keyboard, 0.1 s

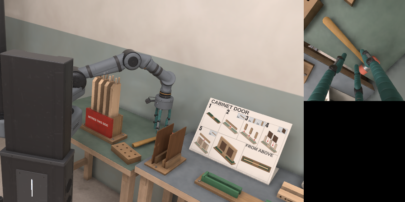R 130 705 1478, -2 100 -1, -65 -1 76, 54. Base. Camera 1503, 4 34 94, 99 -12 0

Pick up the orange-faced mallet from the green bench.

> d2 f6 w2
